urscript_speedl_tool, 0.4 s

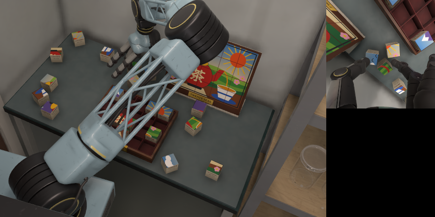R -8 1141 1078, -1 100 -3, -93 -2 -36, 58, tips 0 -42 176, 30 125 157, 0 40 178, -30 125 157. Base. Camera 1242, 5 79 61, 100 -6 0

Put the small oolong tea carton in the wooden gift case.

speedl(in_tool([-0.026, -0.062, 0.032, 0.01, -0.03, -0.08]), a=5)
rq_move(156)
set_thumb([0.000, 0.000, 0.000])
set_index([0.000, 0.000, 0.000])
set_middle([0.000, 0.000, 0.000])
set_ring([0.000, 0.000, 0.000])
set_base([0.000, 0.000, 0.000])
